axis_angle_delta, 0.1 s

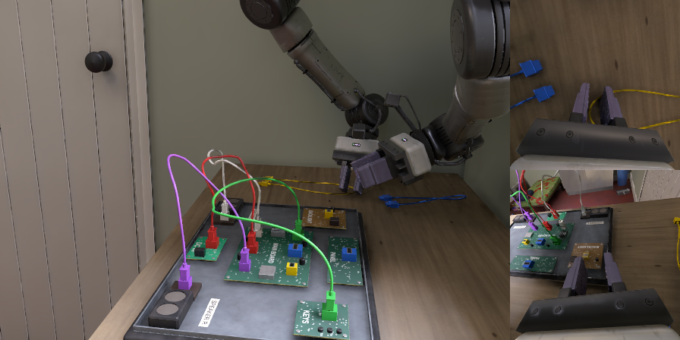R 236 0 102, -70 59 -40, 65 76 0, 30. L 368 118 20, -47 -17 -86, -34 94 0, 21. Base. Camera -476 -478 344, 66 70 -27, 73 -68 1

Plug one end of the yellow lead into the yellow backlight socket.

right position: 0.0 0.0 0.0
left position: 0.0 0.0 -0.1; rotation: 0.62 -0.78 -0.06 0.3
base: 0.0 0.0 0.0
